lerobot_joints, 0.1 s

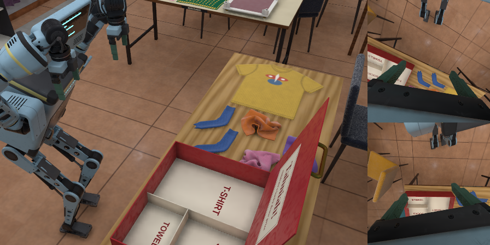R joints 20 144 53 87 148 -114 42, 345 -259 1323, 0 0 -100, 0 100 0, 110. L joints 170 8 -94 61 -45 115 -118, 430 44 1306, 0 0 -100, 0 100 0, 110. Torso joints 377. Base. Camera 929 -1164 2056, -14 73 -67, 98 19 0
{"right_j1.pos": 20.0, "right_j2.pos": 143.9, "right_j3.pos": 52.5, "right_j4.pos": 87.2, "right_j5.pos": 148.3, "right_j6.pos": -113.7, "right_j7.pos": 41.9, "right_grip.pos": 100, "left_j1.pos": 169.6, "left_j2.pos": 8.3, "left_j3.pos": -93.6, "left_j4.pos": 61.3, "left_j5.pos": -45.5, "left_j6.pos": 115.2, "left_j7.pos": -118.2, "left_grip.pos": 100, "t1.pos": 376.5, "forward.pos": 0.0, "left.pos": 0.0, "turn_left.pos": 0.0}

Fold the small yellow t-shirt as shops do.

{"right_j1.pos": 19.9, "right_j2.pos": 144.1, "right_j3.pos": 52.6, "right_j4.pos": 87.1, "right_j5.pos": 148.3, "right_j6.pos": -113.7, "right_j7.pos": 41.9, "right_grip.pos": 100, "left_j1.pos": 169.6, "left_j2.pos": 8.5, "left_j3.pos": -93.6, "left_j4.pos": 61.4, "left_j5.pos": -45.5, "left_j6.pos": 115.1, "left_j7.pos": -118.2, "left_grip.pos": 100, "t1.pos": 376.5, "forward.pos": 14.2, "left.pos": 21.1, "turn_left.pos": -0.4}
